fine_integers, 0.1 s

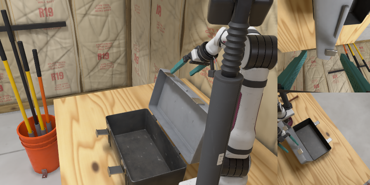R 412 -69 1218, 65 19 -73, 0 97 25, 80. Camera -376 397 1631, 82 -29 -49, -33 -94 0
41219,-6885,121844,1176,24157,3104,8000

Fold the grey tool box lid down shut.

41412,-6632,121244,1213,24148,3095,8000
